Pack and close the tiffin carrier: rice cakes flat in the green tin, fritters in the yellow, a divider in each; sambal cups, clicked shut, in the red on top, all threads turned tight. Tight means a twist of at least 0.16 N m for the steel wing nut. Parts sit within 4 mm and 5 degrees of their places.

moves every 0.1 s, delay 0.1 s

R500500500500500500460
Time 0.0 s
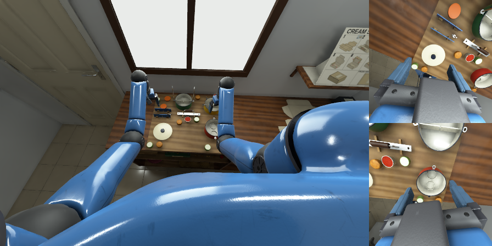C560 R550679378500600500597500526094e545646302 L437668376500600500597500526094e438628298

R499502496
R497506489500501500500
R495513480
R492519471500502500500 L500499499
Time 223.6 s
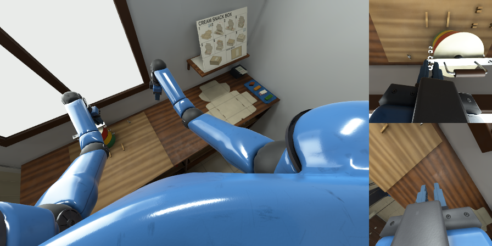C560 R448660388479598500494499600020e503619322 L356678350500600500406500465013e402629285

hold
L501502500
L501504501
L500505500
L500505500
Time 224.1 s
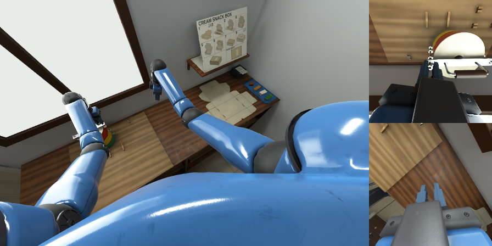C560 R448660388479598500494499600020e503619322 L356680350500600500406500465013e402629285

L500505500
L500505500
L500505500
L500504500
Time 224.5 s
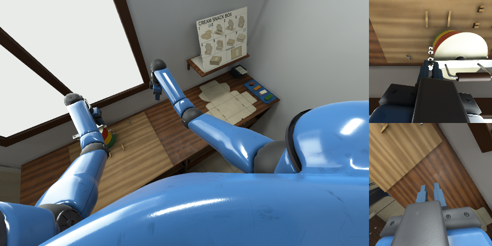C560 R448660388479598500494499600020e503619322 L356682350500600500406500465013e402630285

L500499500
hold
hold
hold
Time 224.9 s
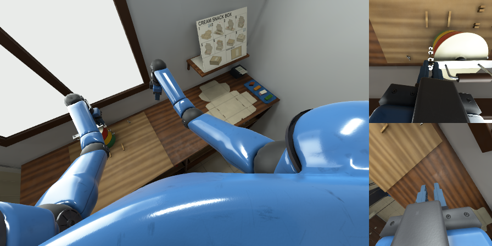C560 R448660388479598500494499600020e504619322 L357682350500600500406500465013e403630285

hold
hold
L500500499500508500500
L499501499500524500500
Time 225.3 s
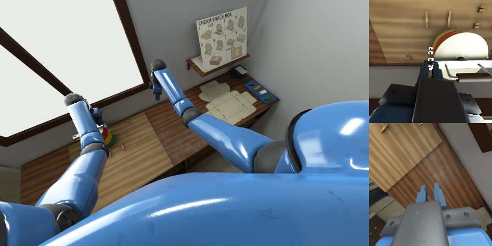C560 R448660388479598500494499600020e503619322 L356682350500600500406500466013e402630285

L498501499500537500500
L498501500500541500500
L498501500500542500500
L498501500500542500500
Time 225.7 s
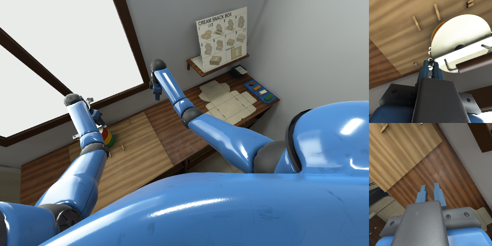C560 R448660388479598500494499600020e503619323 L356682350500600500402500520013e402629285

L498501500500542500500
L498501501500542500500
L498501501500542500500
L498501501500542500500
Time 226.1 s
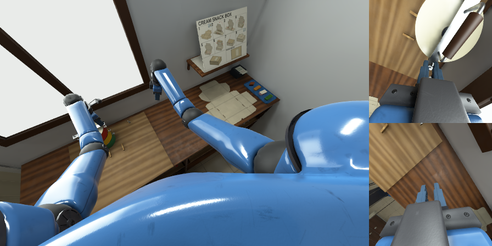C560 R448660388479598500494499600020e503619322 L355682350500600500428500569013e401629285

L499501501500542500500
L499501501500542500500
L499501502500542500500
L499501502500542500500
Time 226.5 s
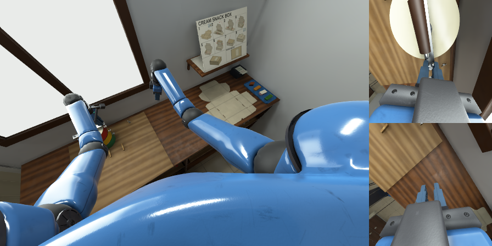C560 R448660388479598500494499600020e503619322 L355682351500600500483500599013e401628286

L500501502500541500500
L500501502500541500500
L500501502500542500500
L500501502500542500500
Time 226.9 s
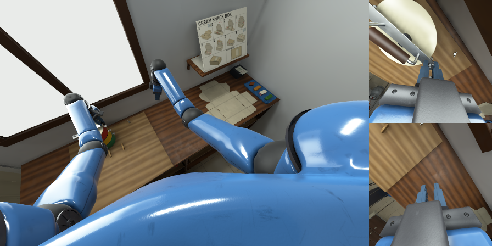C560 R448660388479598500494499600020e503619323 L355682352500600500552500586013e401628287

L500501501500542500500
L501501501500542500500
L501501501500542500500
L501501501500542500500
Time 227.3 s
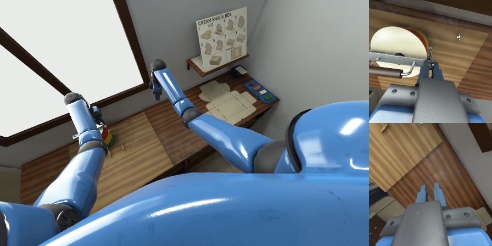C560 R448660388479598500494499600020e503619323 L355682352500600500593500538013e401628287

L501501501500542500500
L501501501500542500500
L501501500500542500500
L502501500500542500500
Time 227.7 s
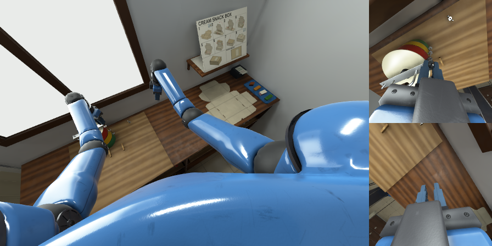C560 R448660388479598500494499600020e503619323 L356682352500600500597500475013e402628287

L502501500500542500500
L501501499500542500500
L501501499500542500500
L501501499500542500500
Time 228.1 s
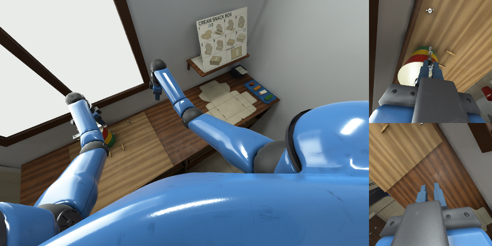C560 R448660388479598500494499600020e503619323 L357682352500600500563500422013e402629286

L501501499500542500500
L501501499500542499500
L501501499500542499500
L500501498500542500500
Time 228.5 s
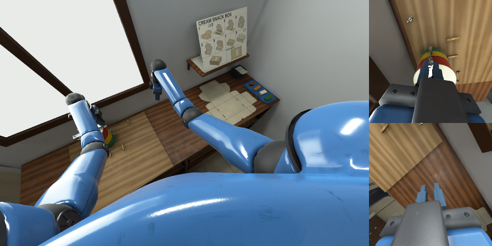C560 R448660388479598500494499600020e503619323 L357682351500600500504500400013e402629286

L500501498500542500500
L500501498500542500500
L500501499500539500500
L500501499500524500500
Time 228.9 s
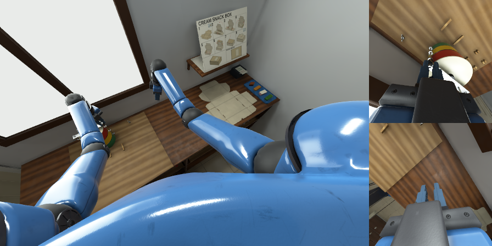C560 R448660388479598500494499600020e503619322 L357682351500600500450500413013e403630285

hold
hold
hold
L500500500500500500532
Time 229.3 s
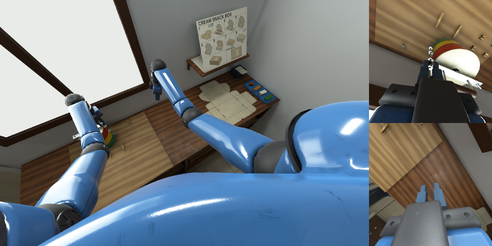C560 R448660388479598500494499600020e503619322 L357682351499600500433500426013e403630285

hold
hold
hold
hold
hold
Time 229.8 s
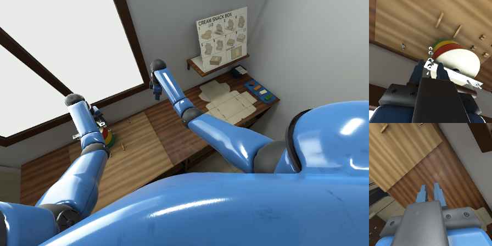C560 R448660388479598500494499600020e503619322 L357682351500600500433500426045e403630285

L500497500
L498494502499500499500
L498493502499488499500
L499496501500466500500
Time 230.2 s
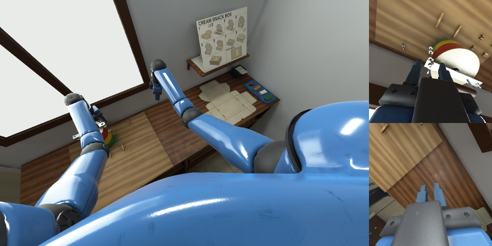C560 R448660388479598500494499600020e503619322 L356681351500600499434500425045e402628286

L500499500500451500500
L500500499500447500500
L500500499500447500500
L500500500500447500500
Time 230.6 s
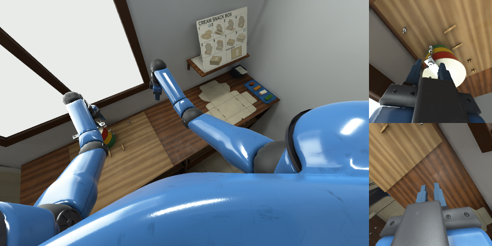C560 R448660388479598500494499600020e503619322 L356680351500600500500500400045e402628286

L500499500500447500500
L501499500500447500500
L501500500500447500500
L500500500500446500500
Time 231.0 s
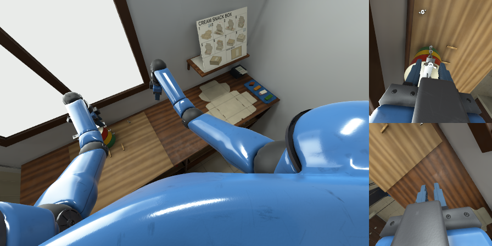C560 R448660388479598500494499600020e503619322 L356680351500600500573500431045e402629286

L500500500500446500500
L500500499500447500500
L500499500500459500500
L500499500500480500500
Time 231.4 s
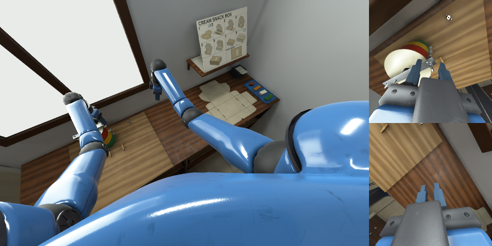C560 R448660388479598500494499600020e503619322 L356681351500600501600500496045e402629286

hold
hold
L500500500500500500465
hold
hold
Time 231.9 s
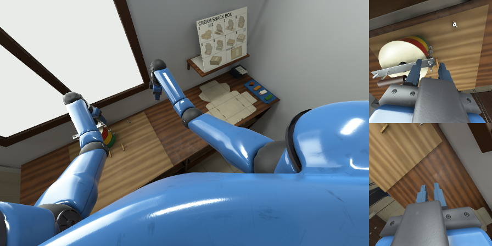C560 R448660388479598500494499600020e503619322 L356681351500600501599500514045e402629286

hold
hold
hold
hold
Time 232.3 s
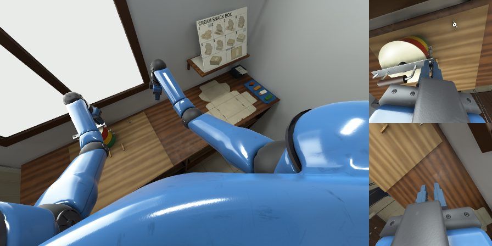C560 R448660388479598500494499600020e503619322 L356681351500600501599500514010e402629286

hold
L501499499500513500500
L501499499500534500500
L500500499500549500500
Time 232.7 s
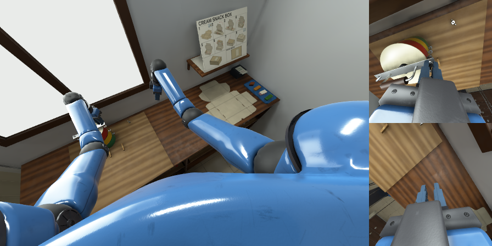C560 R448660388479598500494499600020e503619322 L356680351500600501600500499011e402629286

L500500499500553500500
L500500500500553500500
L500500500500554500500
L500500500500554500500
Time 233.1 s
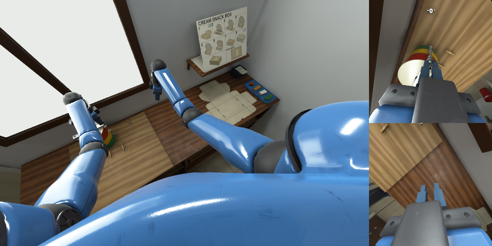C560 R448660388479598500494499600020e503619322 L356681351501600500561500421011e402629286

L500500500500554500500
L500500500500554500500
L500500500500553500500
L500500500500553500500
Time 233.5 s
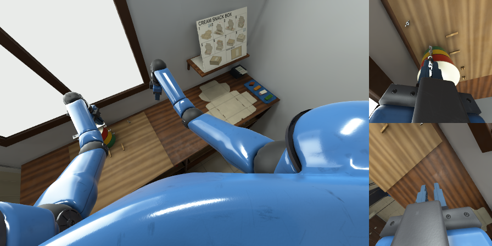C560 R448660388479598500494499600020e503619322 L356681351501600500484500401011e401628286

L500500500500554500500
L499500500500542500500
L500500500500520500500
hold
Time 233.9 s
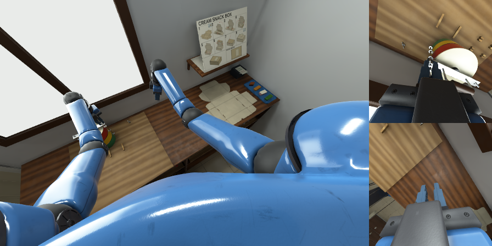C560 R448660388479598500494499600020e503619322 L356681351500600499432499426011e402628287

hold
L500500500501500500535
hold
L500499500500500500500
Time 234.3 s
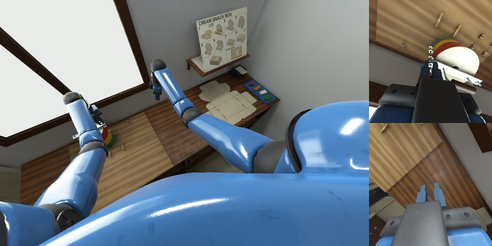C560 R448660388479598500494499600020e503619322 L356681351500600500432500427011e402628286

hold
hold
hold
L500500499500496500500
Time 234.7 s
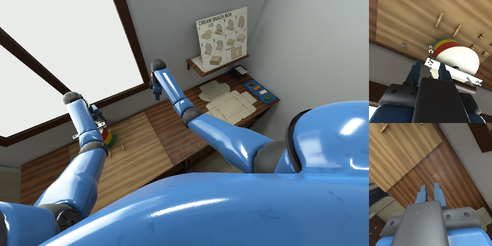C560 R448660388479598500494499600020e503619322 L356681351500600499432500427046e402628286

L500500499500477500500
L500500500500456500500
L500499500500447500500
L500499500500446500500
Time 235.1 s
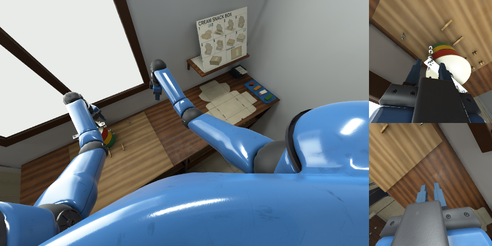C560 R448660388479598500494499600020e503619322 L356681351501600500481500402046e401628286

L501500500500445500500
L501500500500445500500
L500499500500445500500
L500499499500445500500
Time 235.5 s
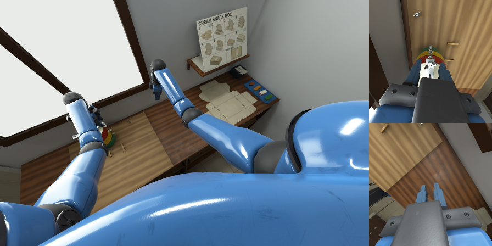C560 R448660388479598500494499600020e503619322 L356681351501600500560500420046e402628286

L500499499500445500500
L500500500500445500500
L500500500500445500500
L500499500500445500500
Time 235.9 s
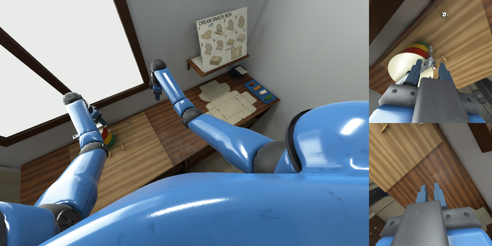C560 R448660388479598500494499600020e503619322 L356681351500600501598500480046e402629286

L500499500500445500500
L500499500500446500500
L500500500500446500500
L500500500500445500500
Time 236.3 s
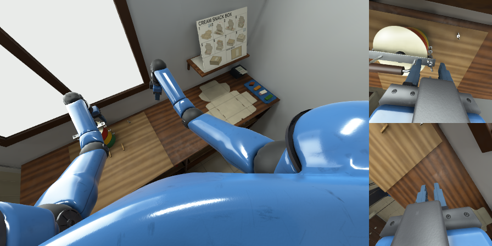C560 R448660388479598500494499600020e503619322 L356680351500600501581500559046e402629286

L500499500500445500500
L500499499500445500500
L501500499500445500500
L501500499500445500500
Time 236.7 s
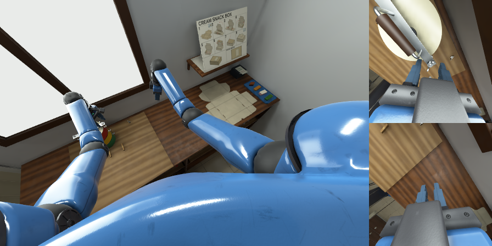C560 R448660388479598500494499600020e503619322 L356680351499600500499500600046e402629286

L500499500500446500500
L500499500501445500500
L500500499501445500500
L500500499500445500500
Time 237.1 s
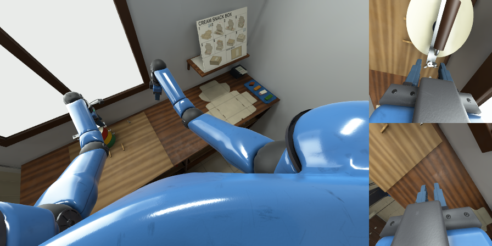C560 R448660388479598500494499600020e503619322 L356680351500600500425500567046e402629286

L500499500500445500500
L500499500500446500500
L500500500500445500500
L500500500500449500500
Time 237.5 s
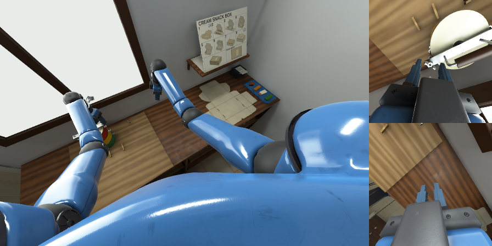C560 R448660388479598500494499600020e503619322 L356680351500600500400500500046e402628286

L501499500500469500500
L501499499500489500500
hold
L500500500500500500465
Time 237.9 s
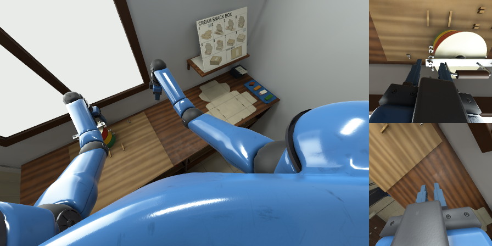C560 R448660388479598500494499600020e503619322 L356680351500600499408500462046e402628286

hold
hold
hold
hold
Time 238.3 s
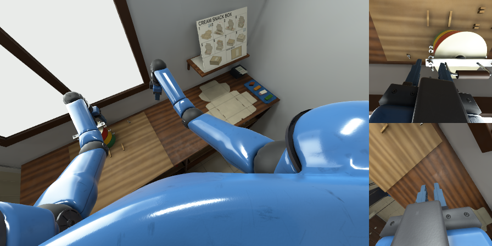C560 R448660388479598500494499600020e503619322 L356680351500600499408500462034e402628286

hold
hold
hold
L500499499500504500500
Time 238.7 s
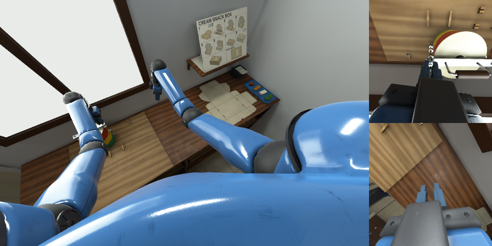C560 R448660388479598500494499600020e503619322 L356680351500600499408500462011e402628286

L500499499500523500500
L500500500500544500497
L500500500500553500509
L500500499500555500500
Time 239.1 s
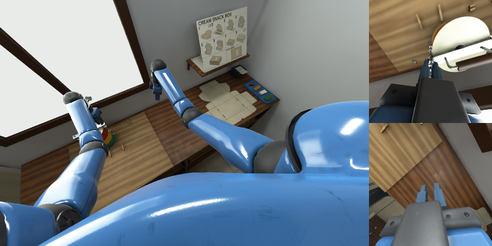C560 R448660388479598500494499600020e503619322 L356680351500600499401500516011e402628286

L500500499500555500500
L499500500500555500500
L499500500500555500500
L499500500500555500500
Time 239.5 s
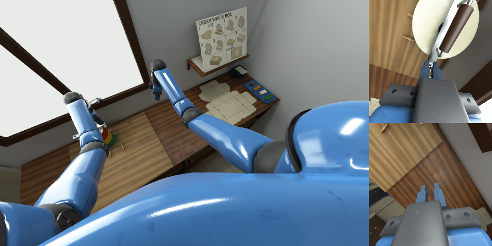C560 R448660388479598500494499600020e503619322 L356680351500600500446500584010e402629286

L499500500500555500500
L499500500500555500500
L499500500501554500500
L500500501501554500500
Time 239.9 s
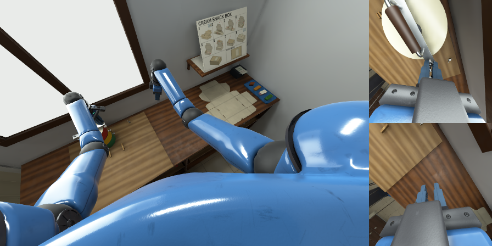C560 R448660388479598500494499600020e503619322 L356680351500600500526500597010e402629286

L500500500500555500500
L500499500500555500500
L500499500500555500500
L500499500500555500500
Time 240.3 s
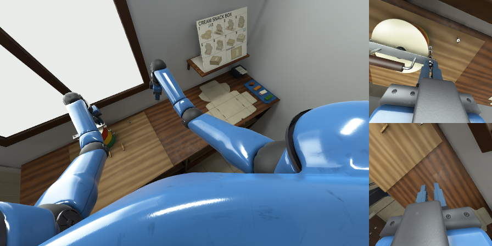C560 R448660388479598500494499600020e503619322 L356680351500600501589499546010e402629286

L500500500500555500500
L500500500500555500500
L500500500500555501500
L500500499500555501500
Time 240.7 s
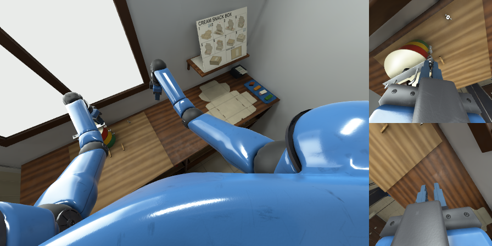C560 R448660388479598500494499600020e503619322 L356680351501600500594500465010e402629286

L500500499500555500500
L500500500500555500500
L499500500500555500500
L499500500500555500500
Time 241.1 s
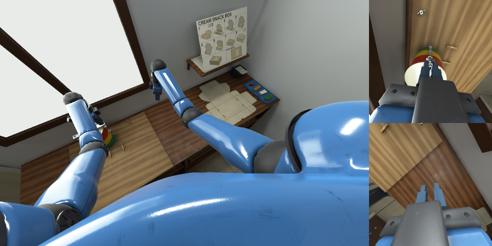C560 R448660388479598500494499600020e503619322 L356681351501600500536500407010e401628286

L499500500500555500500
L499500500500555500500
L500500500500555500500
L500500500501551500500
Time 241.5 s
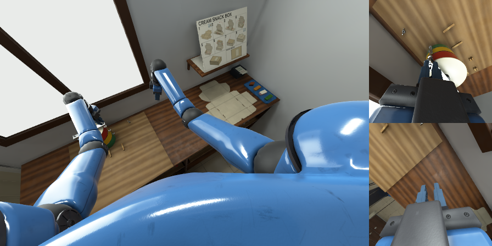C560 R448660388479598500494499600020e503619322 L356681351501600499465499406010e401628286

L500500500501532500500
L500500500500511500500
hold
hold
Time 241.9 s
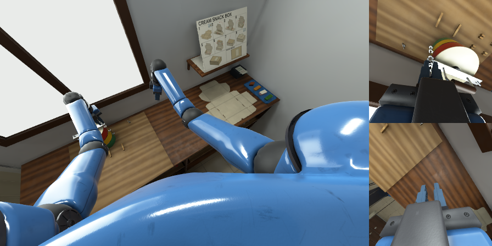C560 R448660388479598500494499600020e503619322 L356681351500600499432500427010e402628286

L500499500500500500535
hold
hold
hold
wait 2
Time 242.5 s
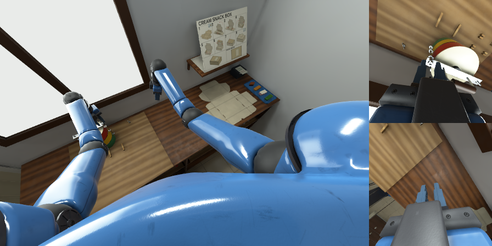C560 R448660388479598500494499600020e503619322 L356680351500600499432500427039e402628286

hold
hold
L501500499500487500500
L501500499500465500500
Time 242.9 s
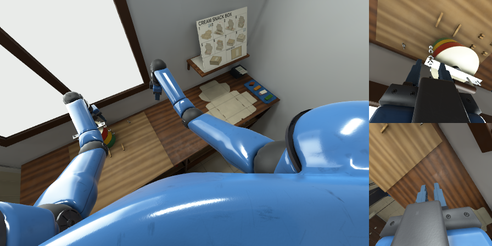C560 R448660388479598500494499600020e503619322 L356681351500600499438500422045e402628286

L500500500500450500500
L500500500500446500500
L500499500500445500500
L500499500500445500500
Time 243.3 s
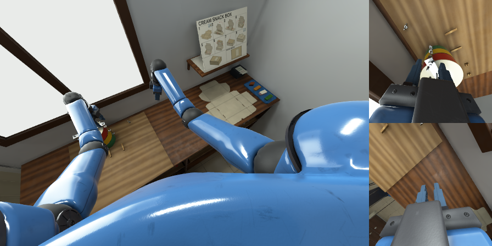C560 R448660388479598500494499600020e503619322 L356681351501600500512500401045e402628286

L500500500500445500500
L500500500500445500500
L500500499500446500500
L500499499500446500500
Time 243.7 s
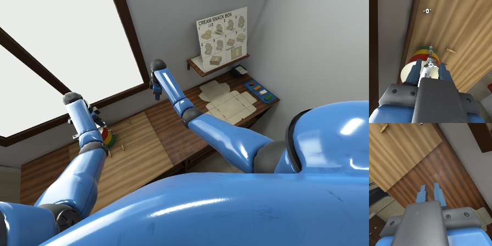C560 R448660388479598500494499600020e503619322 L356681351501600501582500442045e402629286

L501499500500445500500
L501500500500445500500
L500500500500445500500
L500499500500445500500
